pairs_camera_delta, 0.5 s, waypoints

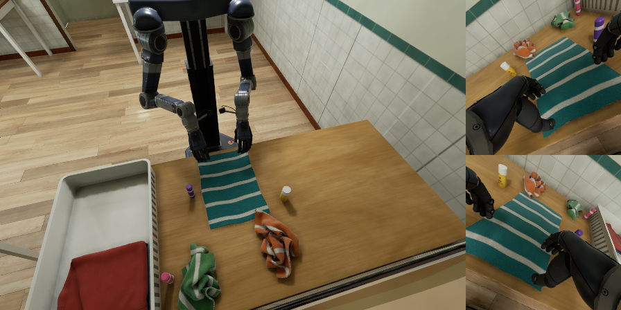R -138 -12 1057, 17 55 82, 26 78 -57, 60, tips 15 9 124, 21 84 125, 4 84 125, -13 85 121, -28 87 109. L 27 -49 1081, -16 62 77, -26 -78 58, 60, tips 15 -9 124, 21 -84 125, 4 -84 125, -12 -85 121, -28 -87 109. Base. Camera 1733, -1 -59 -80

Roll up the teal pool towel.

R: position x=+6 y=+28 z=+29 rotation rx=-0.2 ry=+0.1 rz=+0.0 grip=-1 thumb thumb_x=+0 thumb_y=+0 thumb_z=+0 index index_x=+0 index_y=+0 index_z=+0 middle middle_x=+0 middle_y=+0 middle_z=+0 ring ring_x=+0 ring_y=+0 ring_z=+0 little little_x=+0 little_y=+0 little_z=+0 | L: position x=-4 y=+31 z=+27 rotation rx=-0.2 ry=+0.1 rz=-0.2 grip=-1 thumb thumb_x=+0 thumb_y=+0 thumb_z=+0 index index_x=+0 index_y=+0 index_z=+0 middle middle_x=+0 middle_y=+0 middle_z=+0 ring ring_x=+0 ring_y=+0 ring_z=+0 little little_x=+0 little_y=+0 little_z=+0 | base forward=+0 left=+0 turn_left=+0.0
